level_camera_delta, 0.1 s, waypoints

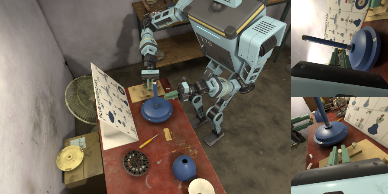R -52 917 905, -4 38 -93, -100 0 5, 14. L 42 854 774, -97 0 -26, 0 100 0, 11. Camera 1733, -7 74 67, 100 9 0

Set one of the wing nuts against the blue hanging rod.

R500484500501500500486 L500500500499500500490
